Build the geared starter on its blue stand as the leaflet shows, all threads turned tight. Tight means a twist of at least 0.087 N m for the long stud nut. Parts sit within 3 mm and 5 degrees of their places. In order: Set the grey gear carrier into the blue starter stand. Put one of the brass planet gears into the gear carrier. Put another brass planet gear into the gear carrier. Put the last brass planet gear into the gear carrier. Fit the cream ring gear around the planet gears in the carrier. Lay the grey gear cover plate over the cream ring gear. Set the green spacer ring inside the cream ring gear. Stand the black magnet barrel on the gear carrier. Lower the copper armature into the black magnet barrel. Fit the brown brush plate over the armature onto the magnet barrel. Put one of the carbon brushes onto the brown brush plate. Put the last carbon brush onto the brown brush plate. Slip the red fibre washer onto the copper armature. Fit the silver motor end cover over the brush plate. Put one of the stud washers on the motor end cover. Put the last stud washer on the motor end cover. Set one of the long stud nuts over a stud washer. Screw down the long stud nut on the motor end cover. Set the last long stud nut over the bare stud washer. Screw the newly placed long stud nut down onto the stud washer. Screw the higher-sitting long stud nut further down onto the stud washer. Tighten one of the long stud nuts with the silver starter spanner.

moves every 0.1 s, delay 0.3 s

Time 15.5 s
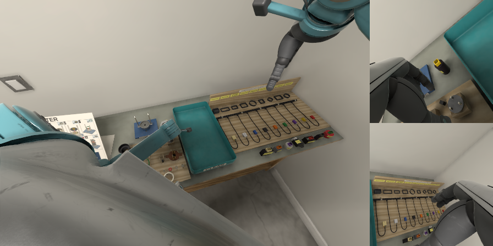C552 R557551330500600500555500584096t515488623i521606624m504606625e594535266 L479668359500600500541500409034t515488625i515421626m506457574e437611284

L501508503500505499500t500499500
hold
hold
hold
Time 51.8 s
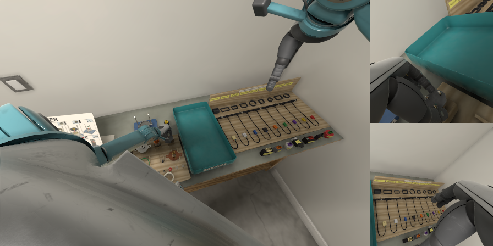C552 R557551330500600500555500584096t515488623i521606624m504606625e594535266 L479680362528596497484501401020t516477625i515428625m507455562e419603289

L500505500
L500505500
L500504500
hold
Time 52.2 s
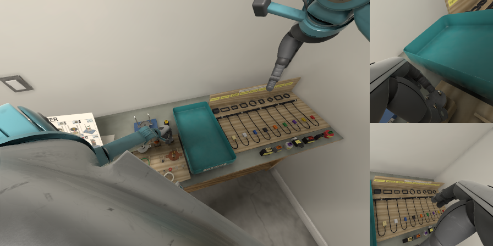C552 R557551330500600500555500584096t515488623i521606624m504606625e594535266 L479682362528596497484501401020t516477625i515428625m507455562e420603289

hold
hold
Lt499496499i500504499
L500500500t499500500i500501500
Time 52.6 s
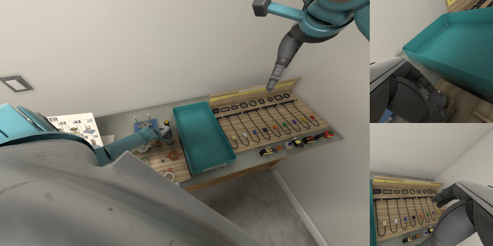C552 R557551330500600500555500584096t515488623i521606624m504606625e594535266 L479684362528596497484501401020t516477625i515429625m507455562e421604289

Lt500501500i500499500
Lt500502500i500498500
L500499500t500502500i500498500
Lt500503500i500497500
L500496500500500501500t500507500i500495500m500501504
